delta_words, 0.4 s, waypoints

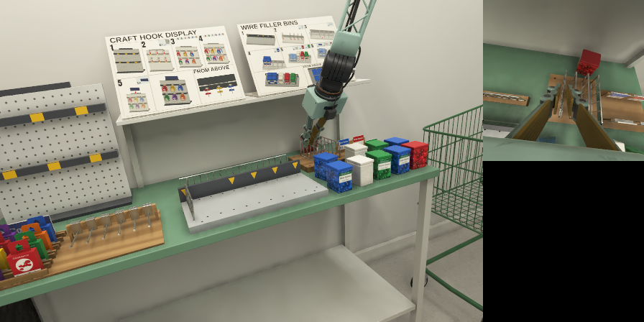R 229 322 1122, -18 82 54, 95 0 32, 16. Base. Camera 425, -4 32 95, 99 12 0

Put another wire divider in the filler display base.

R down 14 away 2 tipaway 0
